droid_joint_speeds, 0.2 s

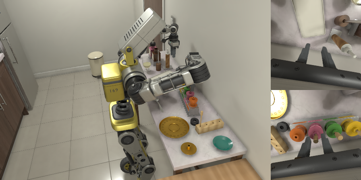R joints 116 20 -111 102 -68 75 -106, 405 -42 145, 0 0 -100, 0 100 0, 30. L joints 110 69 -101 97 98 -97 27, 429 381 171, -1 -1 -100, -1 100 -1, 34. Torso joints 462. Base. Camera -70 -1061 923, 10 81 -58, 98 -18 -8

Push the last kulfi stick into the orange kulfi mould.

[0.13, 0.05, 0.13, -0.04, 0.14, 0.19, -0.06, 0.73, 0.00, 0.00, 0.00, 0.00, 0.00, 0.00, 0.00, 0.69, 0.000, 0.000, 0.000, 0.00]
